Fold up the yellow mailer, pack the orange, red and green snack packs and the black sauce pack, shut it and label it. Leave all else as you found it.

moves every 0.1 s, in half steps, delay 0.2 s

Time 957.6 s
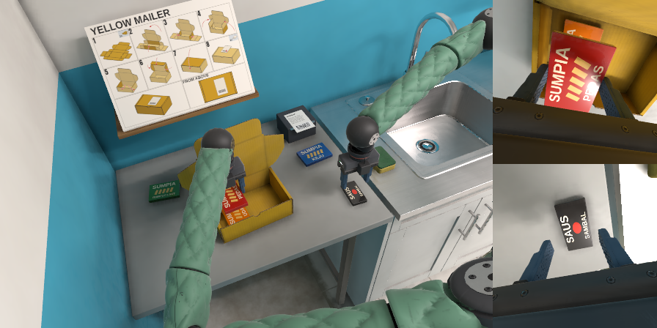C546 R559724435500600500597500526066e665635496 L464711423500600500592500539073e450680298

L578494533e501486559
L543494515e501490535
L518496504e503502520
hold
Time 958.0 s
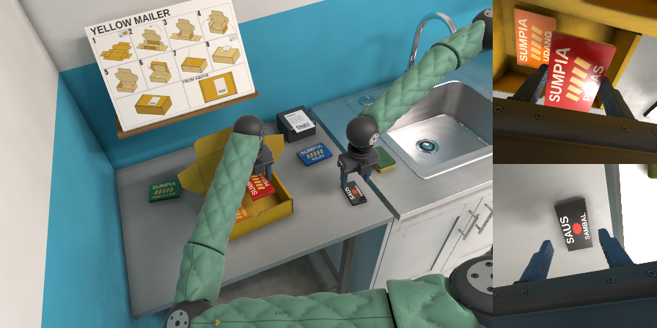C546 R559724435500600500597500526066e665635496 L483710432500600500592500539073e451681311

hold
hold
hold
hold
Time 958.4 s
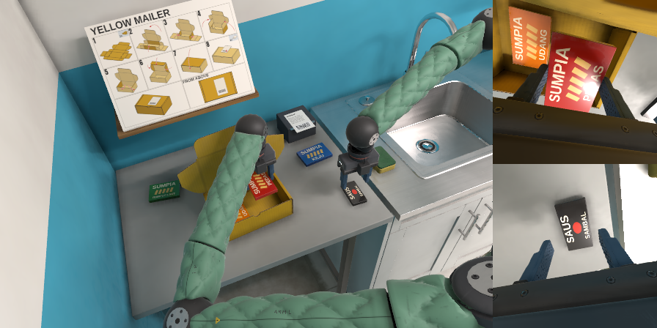C546 R559724435500600500597500526066e665635496 L484710432500600500592500539073e451681313

L503498501
hold
hold
hold
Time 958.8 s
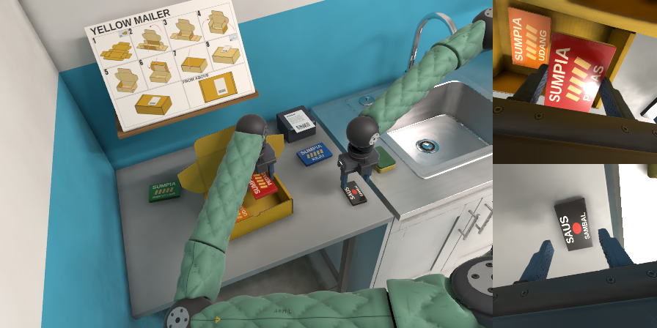C546 R559724435500600500597500526066e665635496 L484710432500600500592500539073e451681313

L504540499
L504584499
L503612497
L502600499
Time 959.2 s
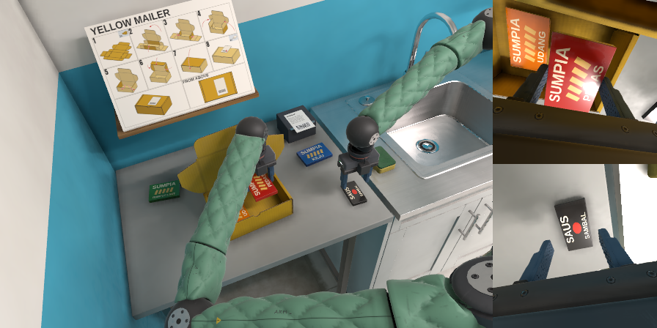C546 R559724435500600500597500526066e665635496 L484716432500600500592500539073e451682312

L504574499
L504538499501500502511
L504512499
hold
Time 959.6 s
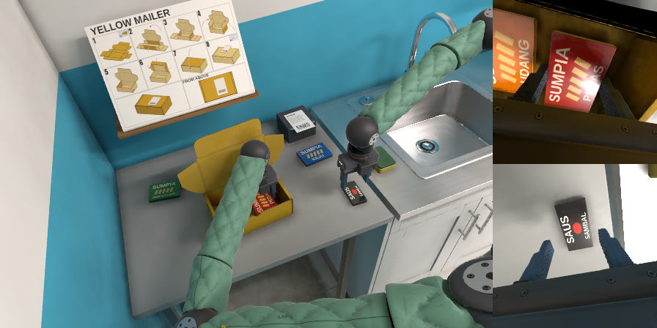C546 R559724435500600500597500526066e665635496 L484734432500600500592500539073e453690310

hold
hold
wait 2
L502454499e496484514
L501412497e491468516
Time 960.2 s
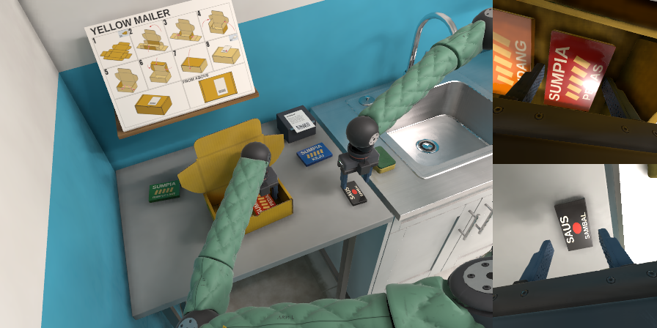C546 R559724435500600500597500526066e665635496 L484736432500600500592500539084e454690310

L487380494504500501500
L470388485509500503503
L428418469520500508500
L396462455529500511500
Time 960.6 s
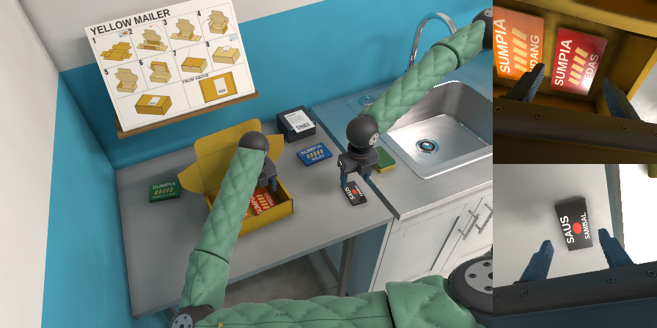C546 R559724435500600500597500526066e665635496 L483725432499600500592500539084e452684310

L378492446534500514500
L375496447535500516500e500466374
L378498450535500516500e505460382
L379498452535500516504
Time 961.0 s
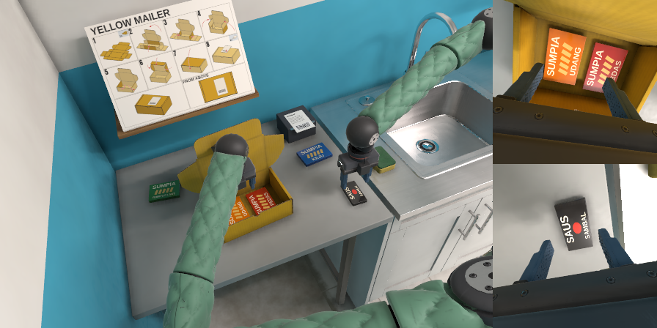C546 R559724435500600500597500526066e665635496 L463712423492598519592500539087e449676289

L377500448535500516500
L373498448537500515505
L375500453535502516500
L375502466533508516500
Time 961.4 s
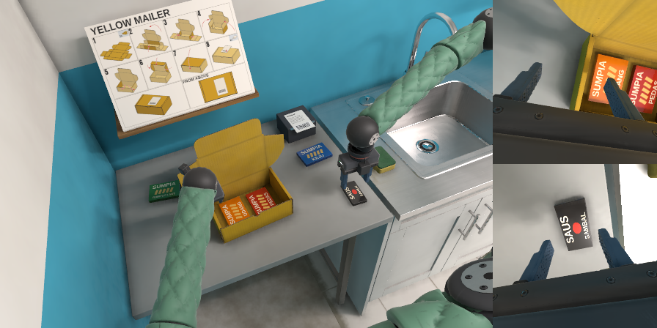C546 R559724435500600500597500526066e665636496 L441712415483590539592500539092e451667263

L388512512522526522500
L410520564507546527500
L436526604496558531500e477574615
L452526615490566533500
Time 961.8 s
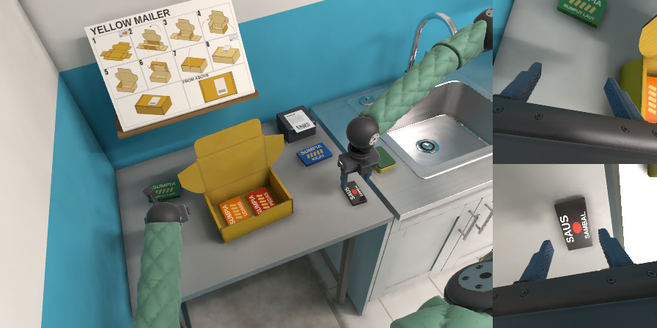C546 R559724435500600500597500526066e666636496 L412713408477576561595504531092e454661251

L472518604487570536500
L484512585485572537500
L493504568487572536500
L498504562487574536500
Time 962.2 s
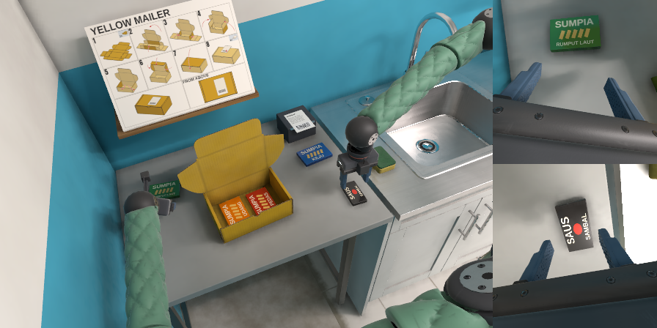C546 R559725435500600500597500526066e665636496 L400719428489575565595526486092e450673273

L498504558485574537500
L499506555485570537500
L499504555486574539500
L500504551487570536500e506500612
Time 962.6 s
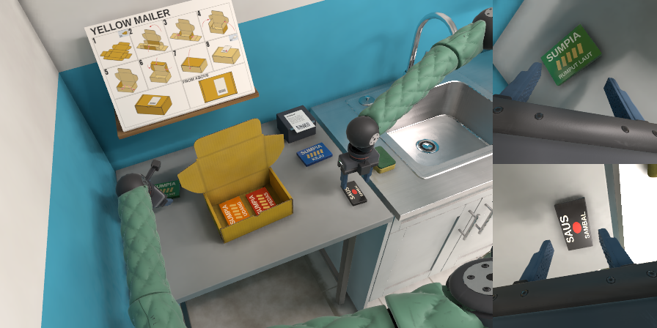C546 R559724435500600500597500526066e665635496 L398721441502581559567543439092e449678292

L501500540489556529500e505492597
L501498529492540522500
L502496512496522512500
hold
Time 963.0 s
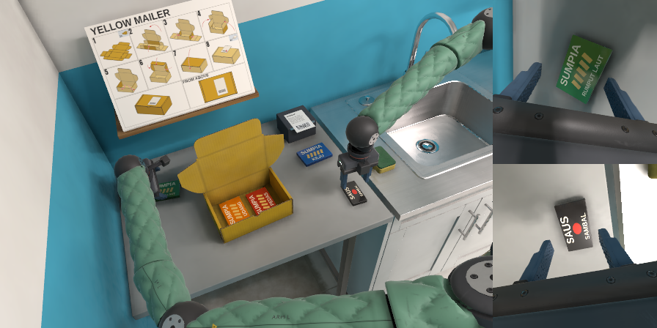C546 R559724435500600500597500526066e665635496 L398723452508587549520547414092e450678310

hold
hold
R502532499 L500514500488498496500
R502564499500502500500 L498530501473498490500
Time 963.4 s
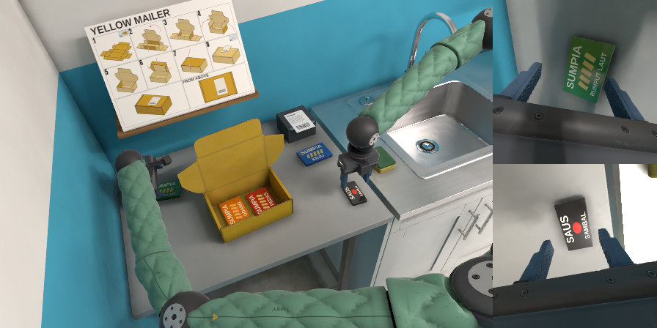C546 R559724435500600500597500526066e665635496 L397723454508588546508546411092e450677314

R502568499 L497538505468498485500
R502544499 L496534501466498488500
R503520497 L499528496466500488500
L503522495468500487500
